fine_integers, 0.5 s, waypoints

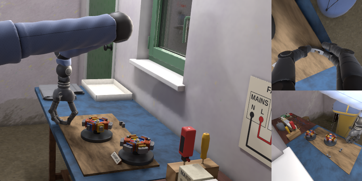R 492 275 35, 1 0 -100, -81 59 0, 34, tips 0 -28 176, 15 25 177, -15 31 178. Base. Camera 142 -1367 690, 40 88 -27, 92 -39 8
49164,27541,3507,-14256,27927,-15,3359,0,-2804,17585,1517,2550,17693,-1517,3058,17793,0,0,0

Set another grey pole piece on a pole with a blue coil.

49308,26992,5228,-14257,27927,-17,871,0,-804,16885,1517,1033,17274,-1517,622,17045,-2,0,2
